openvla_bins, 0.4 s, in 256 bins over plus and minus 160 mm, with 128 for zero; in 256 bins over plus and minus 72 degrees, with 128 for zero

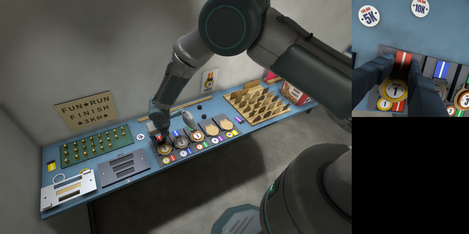R -57 94 864, 0 50 87, 92 -34 20, 29. Base. Camera 733, 0 -68 -73

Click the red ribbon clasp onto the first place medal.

128 124 124 128 128 128 66 128 128 128
